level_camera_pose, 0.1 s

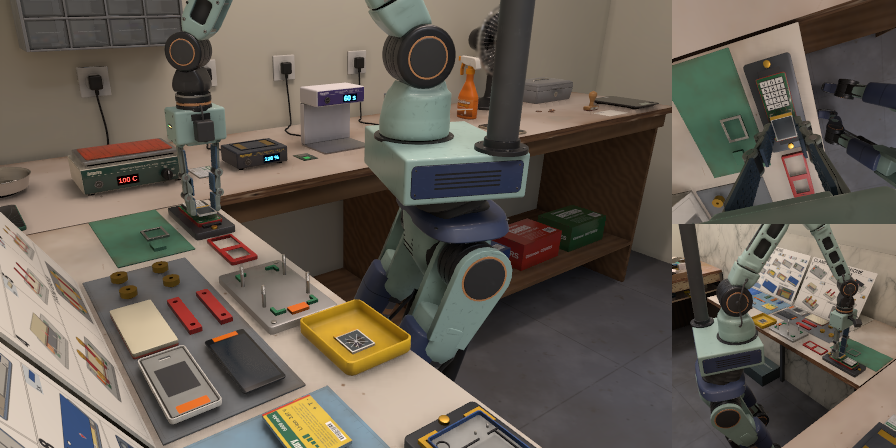R -259 360 1003, -1 100 0, 83 0 55, 35. Base. Camera 414, 0 38 93, 100 0 0
R435590501499600500583500555035 B500500500

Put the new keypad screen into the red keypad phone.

R435592501499600500583500555027
